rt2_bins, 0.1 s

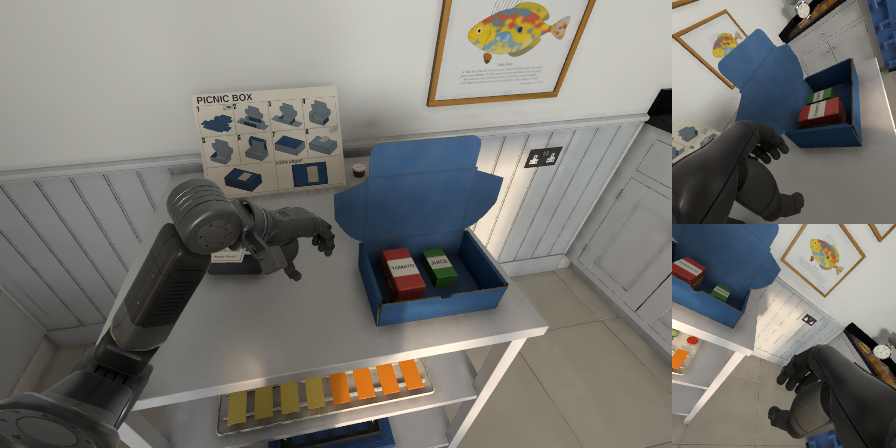R 415 -260 1003, 20 6 -98, 93 30 21, 29, tips 15 25 124, 21 69 125, 4 69 125, -12 69 122, -27 72 109. L 415 264 1001, 20 -7 -98, -93 31 -21, 54, tips 15 -12 124, 21 -81 125, 4 -81 125, -12 -82 121, -28 -84 109. Base. Head 27 37. Camera 86 41 1399, 69 36 -63, 45 -89 -2

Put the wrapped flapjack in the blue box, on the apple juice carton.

0 128 128 128 128 128 128 177 128 128 128 128 128 128 128 128 128 128 128 128 128 128 128 128 128 128 128 128 128 111 128 128 128 128 128 128 128 128 128 128 128 128 128 128 128 135 110 134 128 128
